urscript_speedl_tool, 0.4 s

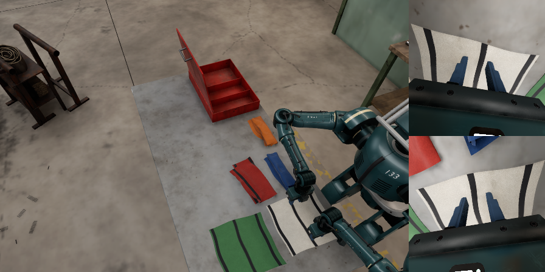R 397 1277 614, 0 100 0, 94 0 33, 36. L 458 1277 448, 1 100 1, -94 1 -33, 36. Base. Camera 1319, -2 78 62, 100 3 0

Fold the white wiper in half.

speedl(in_tool([0.000, 0.000, 0.011, 0.00, 0.00, 0.00]), a=5) # right
rq_move(172) # right
speedl(in_tool([0.000, 0.001, 0.009, 0.00, 0.00, 0.00]), a=5) # left
rq_move(172) # left
set_base([0.000, 0.000, 0.000])
